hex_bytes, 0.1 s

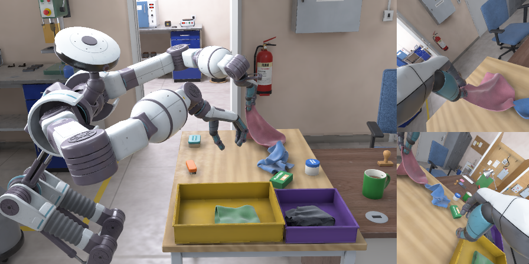R 96 563 1304, 20 98 5, 95 -21 23, 42, tips 21 27 153, 30 89 155, 6 89 154. L 223 564 1729, 3 100 7, -39 8 -92, 0, tips 20 -47 154, 31 -64 155, 6 -64 155. Base. Camera 757, -1 37 93, 100 3 0

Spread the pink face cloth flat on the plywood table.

800800800800800800A658008008008008008008008008007F681680E800800800FFF800800800800800800800800800800800800
